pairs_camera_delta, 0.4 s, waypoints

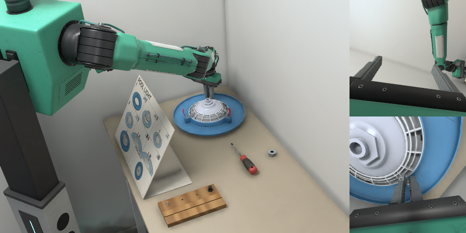R 158 -93 2106, 11 81 58, -81 -26 52, 13. L -213 -264 1788, 92 -37 -10, 37 75 55, 110. Base. Camera 1202, -10 -81 -58

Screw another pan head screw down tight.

R: position x=+2 y=-3 z=-2 rotation rx=-3.1 ry=-23.5 rz=-16.6 | L: position x=+0 y=+0 z=+0 | base forward=+0 left=+0 turn_left=+0.0
